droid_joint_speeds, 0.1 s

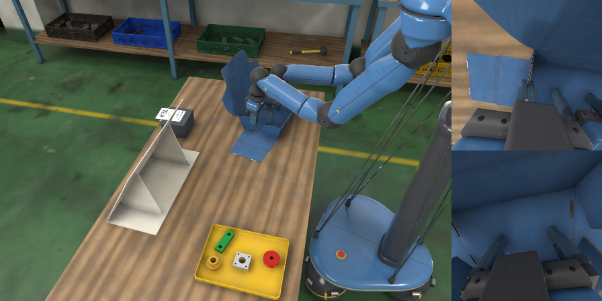R joints -21 25 65 -1 -87 17, 562 -37 16, 7 0 -100, 6 -100 0, 94. L joints -13 24 76 -1 -95 15, 586 107 68, 10 0 -100, 5 -100 0, 3. Torso joints 722. Base. Camera 30 1171 1027, 40 -61 -69, -85 -52 -4

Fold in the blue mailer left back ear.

[0.00, 0.01, -0.03, 0.00, 0.01, 0.00, 0.00, -0.03, -0.14, 0.03, 0.00, 0.11, 0.03, 1.00, -0.001, 0.000, 0.000, 0.00]
